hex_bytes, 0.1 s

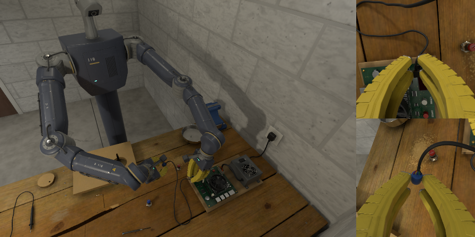R -45 796 533, 40 66 64, 52 42 -75, 16. L 109 815 482, -27 94 -22, -44 8 90, 8. Camera 871, 3 67 74, 100 -4 0

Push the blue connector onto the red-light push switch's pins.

84E8328527DE8A067AFFF7FF800800800800800FFF
